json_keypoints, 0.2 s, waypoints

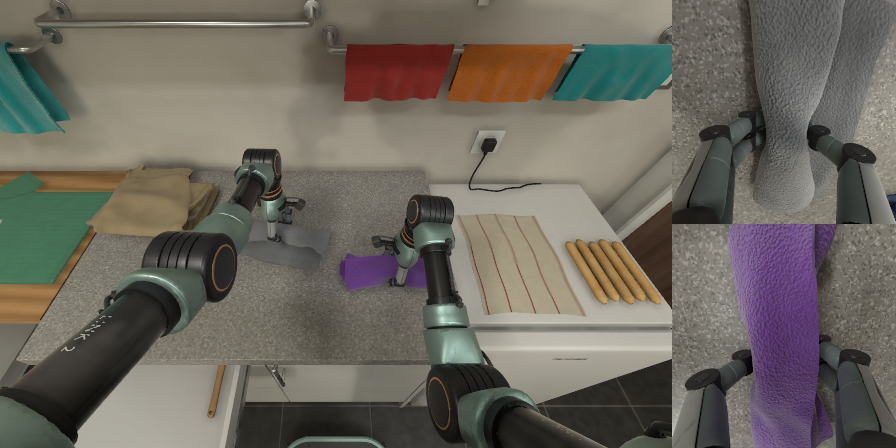R 526 -139 169, 2 18 -98, 100 0 2, 36, tips 0 -31 146, 12 21 147, -12 22 147. L 649 153 171, -5 -5 -100, -98 20 4, 28, tips 0 25 146, 12 -20 147, -12 -21 147. Base. Head 0 50. Camera 132 0 838, 64 0 -77, 0 -100 0
{"right": {"points": [523.6, -161.0, 287.0, 498.6, -138.9, 168.4, 554.1, -138.8, 169.8], "thumb": [0.0, -31.2, 145.6], "index": [11.5, 20.7, 146.7], "middle": [-11.5, 22.2, 146.8]}, "left": {"points": [655.1, 158.2, 290.9, 625.7, 157.3, 172.1, 672.9, 147.7, 170.3], "thumb": [0.0, 25.2, 145.8], "index": [11.5, -19.5, 147.1], "middle": [-11.5, -20.6, 147.0]}, "base": [0.0, 0.0, 0.000], "head": [0.000, 0.879]}

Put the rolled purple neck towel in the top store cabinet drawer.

{"right": {"points": [524.9, -160.4, 286.5, 506.1, -139.2, 168.2, 546.2, -139.1, 168.6], "thumb": [0.0, -19.2, 145.6], "index": [11.5, 16.6, 147.1], "middle": [-11.5, 17.5, 146.1]}, "left": {"points": [653.9, 158.1, 291.0, 638.2, 154.7, 171.5, 660.4, 150.2, 170.9], "thumb": [0.0, 8.2, 139.8], "index": [11.5, -3.5, 142.1], "middle": [-11.5, -3.6, 142.0]}, "base": [-0.2, -0.4, 0.000], "head": [0.003, 0.881]}
